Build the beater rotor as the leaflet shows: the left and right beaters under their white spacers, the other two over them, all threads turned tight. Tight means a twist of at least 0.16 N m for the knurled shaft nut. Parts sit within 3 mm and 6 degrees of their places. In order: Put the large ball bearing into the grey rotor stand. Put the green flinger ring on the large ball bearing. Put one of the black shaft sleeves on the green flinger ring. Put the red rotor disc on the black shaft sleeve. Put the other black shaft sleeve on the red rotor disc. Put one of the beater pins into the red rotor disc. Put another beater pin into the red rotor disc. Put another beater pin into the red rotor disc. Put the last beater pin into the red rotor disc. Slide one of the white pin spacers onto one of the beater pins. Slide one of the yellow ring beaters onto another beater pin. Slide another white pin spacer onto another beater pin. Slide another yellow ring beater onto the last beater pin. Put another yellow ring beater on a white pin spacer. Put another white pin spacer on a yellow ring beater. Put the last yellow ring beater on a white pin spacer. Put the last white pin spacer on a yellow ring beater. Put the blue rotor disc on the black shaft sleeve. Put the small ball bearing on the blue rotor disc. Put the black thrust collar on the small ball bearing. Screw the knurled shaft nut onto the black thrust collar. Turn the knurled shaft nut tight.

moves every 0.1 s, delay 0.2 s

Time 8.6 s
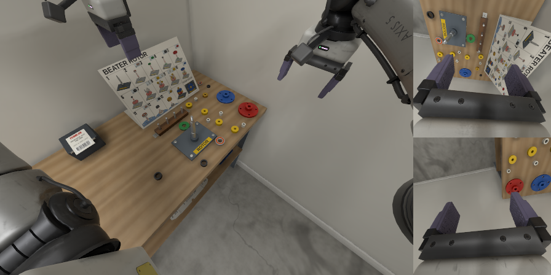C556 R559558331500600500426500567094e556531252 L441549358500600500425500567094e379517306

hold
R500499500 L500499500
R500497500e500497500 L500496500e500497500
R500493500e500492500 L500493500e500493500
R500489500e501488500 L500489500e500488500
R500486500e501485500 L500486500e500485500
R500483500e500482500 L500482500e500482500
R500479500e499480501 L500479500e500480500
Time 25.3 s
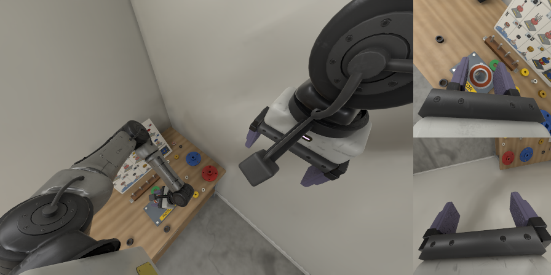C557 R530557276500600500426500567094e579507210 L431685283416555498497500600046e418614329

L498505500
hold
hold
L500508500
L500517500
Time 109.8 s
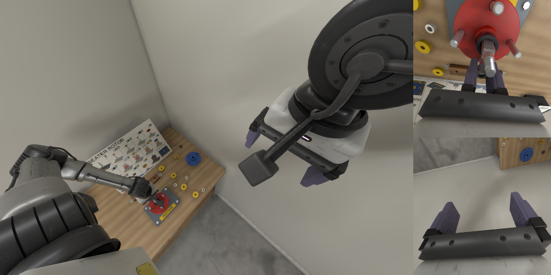C557 R530557276500600500426500567094e579507210 L423712290500600500433500425019e365611294

L500507501
hold
hold
hold
L500501500500500500533
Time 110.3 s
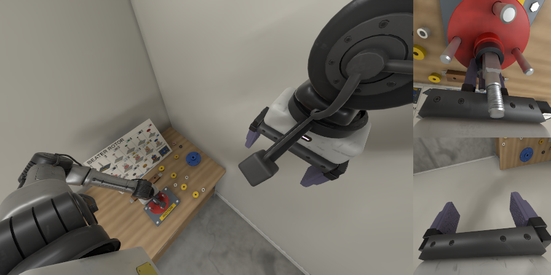C557 R530557276500600500426500567094e579507210 L424718290500600500433500426019e365614292

hold
hold
hold
hold
hold
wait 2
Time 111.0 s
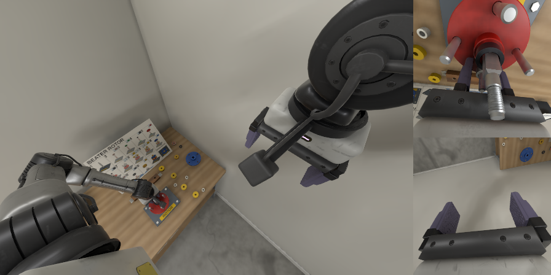C557 R530557276500600500426500567094e579507210 L424718290500600500433500426042e365614292

hold
hold
L500495500
L500487500
L500477500
L500467501500502500500
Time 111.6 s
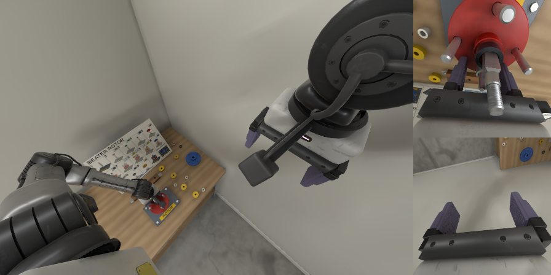C557 R530557276500600500426500567094e579507210 L424715290500600500433500425052e365612293

L503466508500505500500
L509472522500509500500
L516488534500512500500
L519506541500513500500
L520521541500513500500
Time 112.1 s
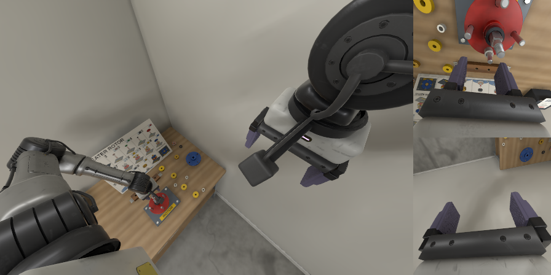C557 R530557276500600500426500567094e579507210 L427702298500600500425500434052e365602301

L519528541500513500500
L518531539500513500500e523531504
L517533538500513500500e526530505
L516534536500513500500
L515535533500513500500
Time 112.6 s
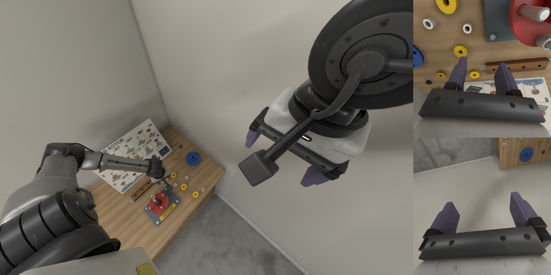C557 R530557276500600500426500567094e579507210 L436714316500600500413500451052e373614302

L512531526501511500500
L509524518501508500500
L504515509500505500500
L501507504
hold
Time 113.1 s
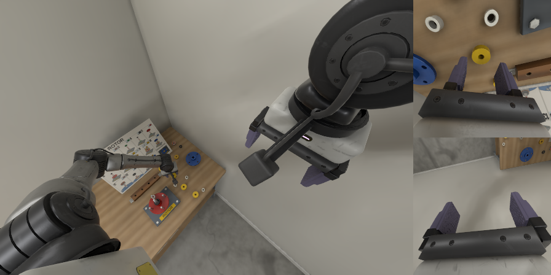C557 R530557276500600500426500567094e579507210 L442730330500600500405500468052e388629303

L500500500501500500500
hold
hold
hold
L499508500
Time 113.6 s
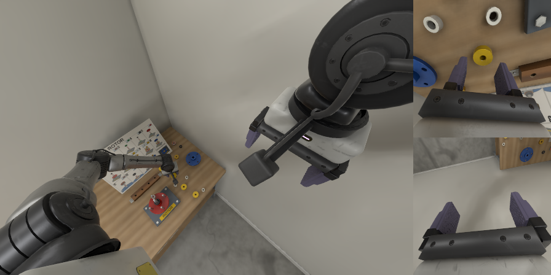C557 R530557276500600500426500567094e579507210 L442730330500600500405500469052e388629303

L499517500
L500521499
L501519500
L500511501
hold
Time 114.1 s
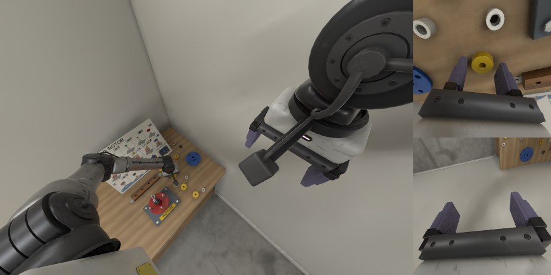C557 R530557276500600500426500567094e579507210 L442737330500600500405500469052e391632302

hold
L500500500500500500479
hold
hold
hold
hold
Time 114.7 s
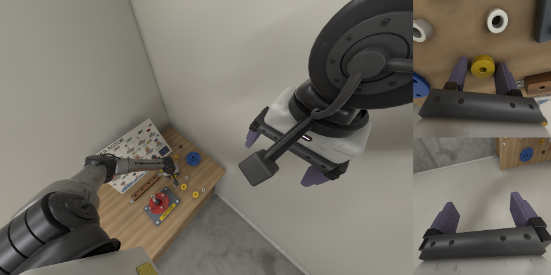C557 R530557276500600500426500567094e579507210 L442739330500600500405500469051e393634301

hold
L500498500
L499490499500502500500
L499479496500504500500
L498466487500508500500
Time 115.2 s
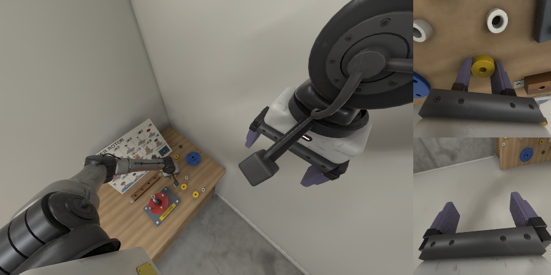C557 R530557276500600500426500567094e579507210 L442738330500600500405500469037e392633301

L498458475500512500500
L496455466499515500500
L496456461499516500500
L496458458499516500500e479468507
L496461456500516500500e483471506
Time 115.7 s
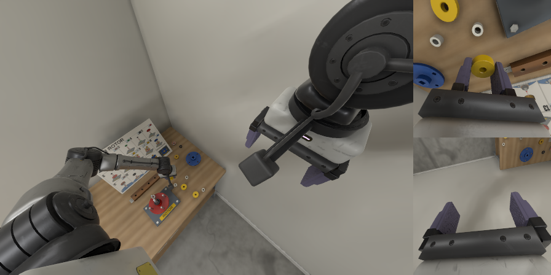C557 R530557276500600500426500567094e579507210 L441719319500600500401500487037e379619304

L495463456500516500500
L495467456499515500500
L496477464499512500500
L498488474500508500500
L499496487500504500500
